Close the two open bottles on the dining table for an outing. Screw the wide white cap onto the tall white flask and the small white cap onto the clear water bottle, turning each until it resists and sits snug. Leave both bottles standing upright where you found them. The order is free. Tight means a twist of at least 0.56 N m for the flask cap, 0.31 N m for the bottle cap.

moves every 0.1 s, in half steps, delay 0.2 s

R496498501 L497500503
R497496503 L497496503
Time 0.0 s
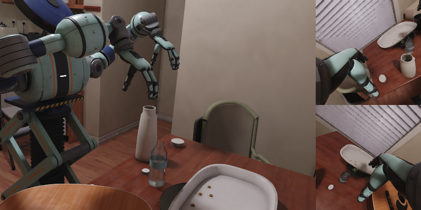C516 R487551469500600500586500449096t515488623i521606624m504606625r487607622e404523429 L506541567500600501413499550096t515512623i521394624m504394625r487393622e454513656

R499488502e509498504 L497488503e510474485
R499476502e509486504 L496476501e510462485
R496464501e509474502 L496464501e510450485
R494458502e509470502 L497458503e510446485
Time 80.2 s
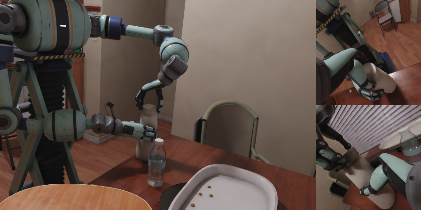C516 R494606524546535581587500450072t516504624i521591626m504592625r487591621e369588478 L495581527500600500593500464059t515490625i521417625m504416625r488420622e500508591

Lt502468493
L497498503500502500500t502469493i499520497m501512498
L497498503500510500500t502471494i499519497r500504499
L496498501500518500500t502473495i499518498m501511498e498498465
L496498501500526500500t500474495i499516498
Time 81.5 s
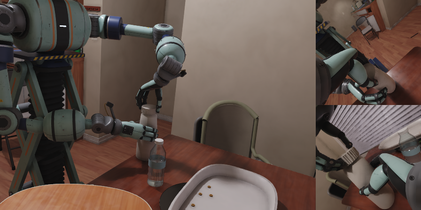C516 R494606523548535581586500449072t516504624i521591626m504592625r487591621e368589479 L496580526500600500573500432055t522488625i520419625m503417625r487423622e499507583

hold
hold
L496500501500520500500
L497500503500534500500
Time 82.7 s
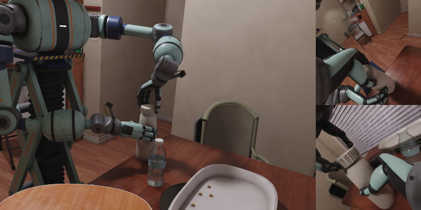C516 R494606523548534581586500449072t516503624i521590626m504591625r487591621e368589479 L496580527501600500561500421052t521487624i521422625m505418625r487422622e499507581

R500500508 Lm500499500r500499500
Lt498501500i500499500m500499500r500498500
Lt498503500i500497500m500497500r500496500
Lt495507500i500491500m500494500r500491500
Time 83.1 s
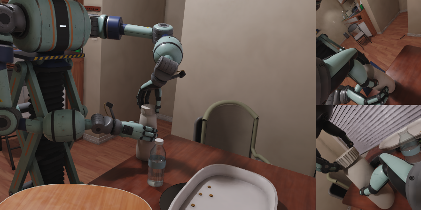C516 R494606523548534581586500449072t515503624i521590626m504591625r487591621e368589478 L496580527500600500560500420055t523489624i521421625m504417625r487421622e499507581

Lt493509500i499487500m500492500r500489500
Lt493507500i499491500m500495500
Lt497502500i500497500
Li500501500
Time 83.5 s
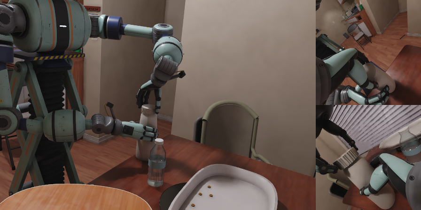C516 R494606524547534581587500450072t516503624i521590626m504591625r487591621e369589478 L496581526500600500560500420065t520494624i522414625m504412625r487414622e499507581

hold
Lt500499500
L497498503500496500500e497500484
L497498503500474500500
L496498501500450500500
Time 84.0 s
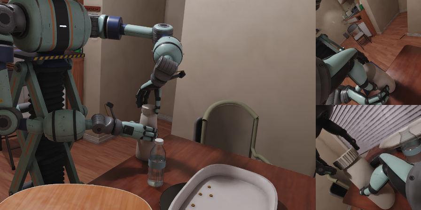C516 R494606524547534581587500450072t516503624i521590626m504591625r487591621e369589478 L496581526500600500560500420074t515498624i521409625m504409625r487408622e499507581

L499498502498426501500
L499500504498414501500e502516537
L499500504500420500500
L497498503501436502500
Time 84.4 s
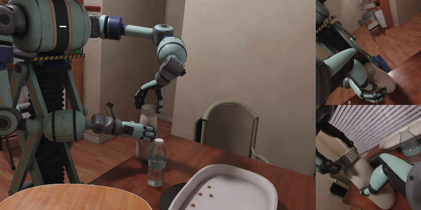C516 R494606524547534581587500450072t516503624i521590626m504591625r487591621e369589478 L496581526500600500587500451073t515497624i521409625m504409625r487408622e500508586

L494498502501464502500
L496498501498488501500
hold
hold
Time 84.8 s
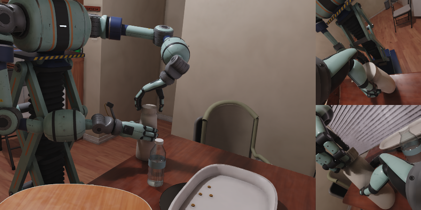C516 R494606524547534581587500450072t515504624i521590626m504591625r487591621e369589478 L495581527500600501599500487073t515497624i521409625m504409625r487408622e500509596

L499498496t500498500i500502500m500502500r500501500
L498498494t500495500i500506500m500505500r500505500
L496498495t500491500i500509500m500508500r500508500
Lt500489500i500510500m500510500r500510500
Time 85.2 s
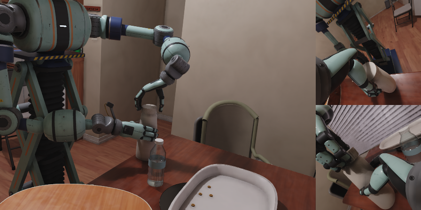C516 R494606524547534581587500450072t515504624i521590626m504591625r487591621e369589478 L495580526500600500599500488072t515496624i521410625m504410625r487409622e500509596

L498498501t500489500i500499500m500511500r500511500
Lt500493500i500504500m500501500r500503500
Lt501480498i499512499m500503499
Lt501469494i499520498m500508498r500498500
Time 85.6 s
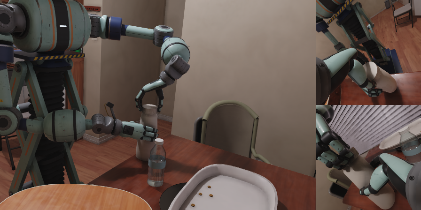C516 R494606524547534581587500450072t516504624i521590626m504592625r487591621e369589478 L495580525500600500599500487060t516490625i521414625m504416626r487421622e500509595

Lt501469494i499520498m500510498
Lt502468493i499523497m500513498r500501500
Lt502468493r500503500
hold
L496498501500508500500
L496498501500518500500
L496498501502526499500e499498454
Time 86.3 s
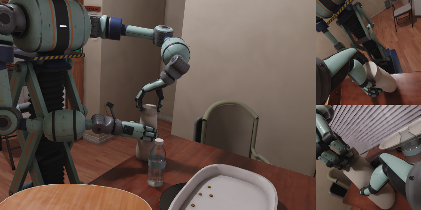C516 R494606524547534581587500450072t515504624i521590626m504592625r487591621e369589478 L495580525500600500599500487057t516488625i521415625m504416625r487422622e500509595

L497498503501530498500
L497498503500534500500t496467492m501511498
L495498504500536500500
L495498504500536500500t491467492i502524497m502509498
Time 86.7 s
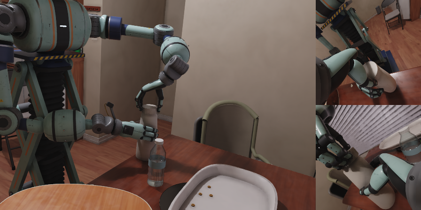C516 R494606524547534581586500450072t516504624i521590626m504592625r487591621e369589479 L495581525500600500596500472057t521488625i519415625m503417626r487422622e500508591

L495498504502536499500t488468492
L495498506502532499500t485468492
L495498506501526498500
L497498505500518500500t483467492i503523497m503508498
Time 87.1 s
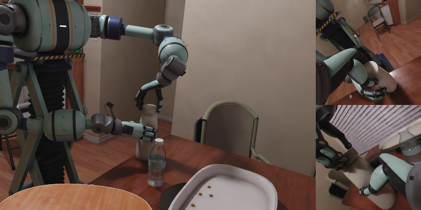C516 R494606524548535580586500448072t517503624i521590626m504591625r487590621e368589480 L495580525499600500587500450055t525487624i518415625m502419625r487422622e500508586

hold
Lt481467491
hold
Rt497527498i500488501m500492500r501495501 Lt488473495i501517499m502506499
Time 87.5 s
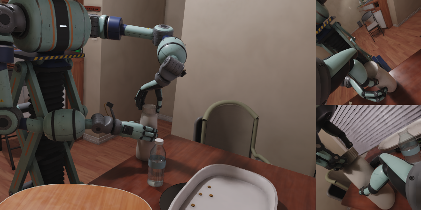C516 R494606524549535580585499448072t517503624i521590626m504591625r487590621e368590481 L495580525499600500581500442055t524487625i518416625m502419625r487422622e499508584

Rt499509500i500496500m500497500r500498500 Lt495492499i501506500m501502500
Rt500499500i500501500m500501500r500501500 Lt502500500i500499500m500501500
Lt501501500m500499500r500499500
Ri500501500m500501500 Lt501500500i500499500r500498500
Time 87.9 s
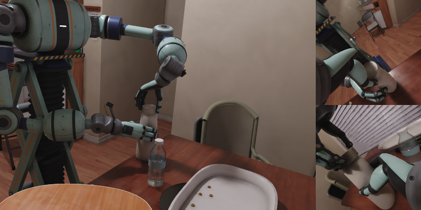C516 R494606523549535580585499448073t517502624i521590626m504591625r488590621e368590481 L495580525499600500581500442056t522488625i518415625m502418625r487422622e499508585

Rt500501500i500501500m500501500r500501500 Lt499500500i500499500m500499500
Rt500498500i500503500m500503500r500503500 Lt500502500i500497500m500497500r500496500
Rt499493500i500507500m500506500r500507500 Lt497507500i501493500m501493500r500491500
Rt498490499i500508500m500509500r500508500 Lt494510500i501491500m501490500r500488500
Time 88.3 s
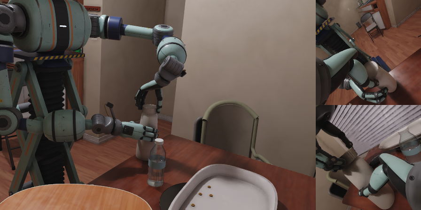C516 R494606524547534581586500450077t517500624i521592626m504593625r488591621e369589478 L495580525499600500580500440060t524490625i519413625m502417625r487421622e499508584

Rt498491499i500510498m500510500r500510500 Lt493510500i502491500m501491500r500488500
Rt499493499i500506499m500508500r500506501 Lt495505500i501496500
Ri500504499r500505501 Lt497502500i501500500
Rt500499500r500503500
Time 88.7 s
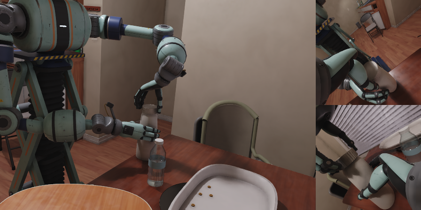C516 R494606524547534581587500450095t516491624i521601625m504602625r487601621e369589478 L495580526499600500580500440079t519499625i520404625m503408625r487409622e499508584

Lt499499500i500502500
Li500502500
hold
hold
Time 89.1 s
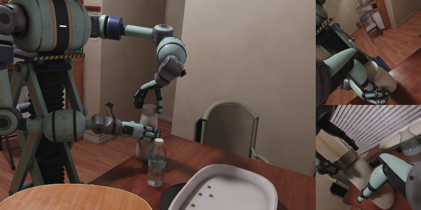C516 R494606524547534582587500450096t515488623i521604625m504606625r487606621e369589478 L495580525499600500580500440082t516501625i521404625m503405625r487406622e499508584

hold
R484484480 L496476501499490498500
R469470453 L496454501499480498500e501480498
R458460433 L494436502500474500500
R449454425 L491428505501474502500
R446442430 L486426508500478500500
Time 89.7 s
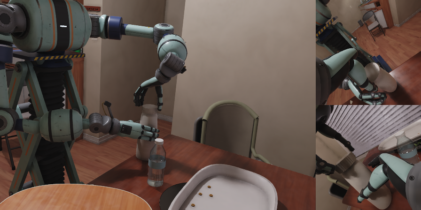C516 R491603519547534581587500450096t515488623i521603625m504606625r487606621e366588473 L495576525500600500584500446080t516500625i521405625m503405625r487405622e500505586

R444436445 L481432512500484500500e499476511
R452438479 L475444516500492500500e499476502
R461446503 L473456514
R476468511 L482476511
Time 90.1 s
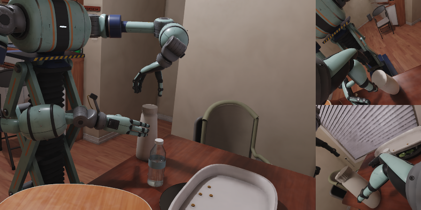C516 R481592504547534581587500450096t515488623i521603625m504606625r487606621e355585460 L493561527500600500591500460080t516500625i521405625m503405625r487405622e500499593

L493490504
hold
hold
hold
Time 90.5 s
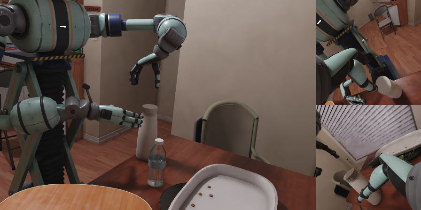C516 R475585504547534581587500450096t515488623i521603625m504606625r487606621e351585459 L489555529501600500592499461080t516500625i521405625m503405625r487405622e499495595

hold
hold
R497496505
R497498503 L496500501
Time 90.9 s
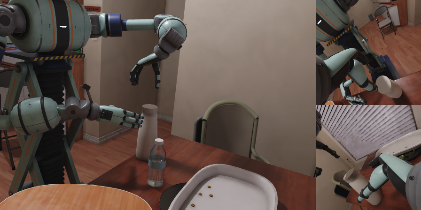C516 R476585504547534582587500450096t515488623i521603625m504606625r487606621e351584459 L490555528500600500592500461080t516500625i521405625m503405625r487405622e499495595

hold
hold
hold
hold
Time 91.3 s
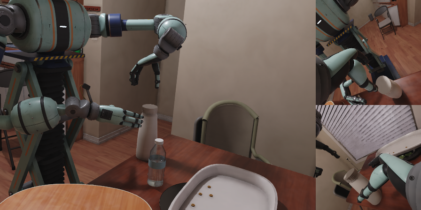C516 R476585504547534581587500450096t515488623i521603625m504606625r487606621e351585459 L489556529500600500592500461080t516500625i521405625m503405625r487405622e499495595

hold
hold
hold
hold
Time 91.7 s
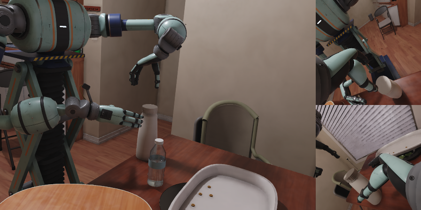C516 R476585504547534582587500450096t515488623i521603625m504606625r487606621e351585459 L489556529500600500592500461080t516500625i521405625m503405625r487405622e499495595

hold
hold
hold
hold
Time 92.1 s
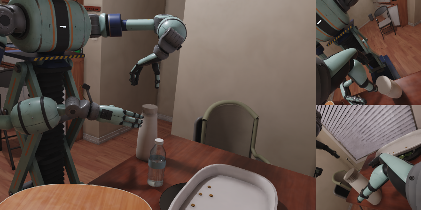C516 R476585504547534582587500450096t515488623i521603625m504606625r487606621e351585459 L489556529500600500592500461080t516500625i521405625m503405625r487405622e499495595

done
